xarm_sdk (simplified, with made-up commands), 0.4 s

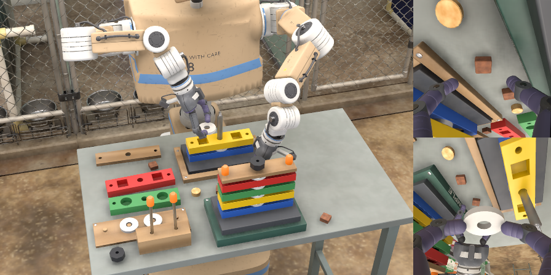R 388 -51 1040, 17 39 -90, -93 37 -1, 40, tips 0 -27 131, 0 30 130. L 453 62 907, -17 -30 -94, 88 -48 -1, 63, tips 0 40 146, 0 -39 147. Base. Camera 1748 -358 2168, -75 17 -64, 23 97 -1
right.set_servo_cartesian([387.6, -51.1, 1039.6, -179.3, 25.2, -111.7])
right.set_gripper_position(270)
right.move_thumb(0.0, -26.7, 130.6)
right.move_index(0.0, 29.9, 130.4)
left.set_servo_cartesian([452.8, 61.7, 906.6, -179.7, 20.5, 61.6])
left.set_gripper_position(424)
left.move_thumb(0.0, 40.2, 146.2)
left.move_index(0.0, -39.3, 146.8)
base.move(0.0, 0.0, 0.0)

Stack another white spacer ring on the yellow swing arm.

right.set_servo_cartesian([324.7, -0.5, 1054.3, -180.1, 24.9, -101.1])
right.set_gripper_position(170)
right.move_thumb(0.0, -8.1, 120.6)
right.move_index(0.0, 2.1, 116.0)
left.set_servo_cartesian([456.4, 63.3, 897.7, -180.2, 19.8, 60.1])
left.set_gripper_position(426)
left.move_thumb(0.0, 40.3, 146.2)
left.move_index(0.0, -39.9, 147.1)
base.move(0.3, 0.2, 0.0)
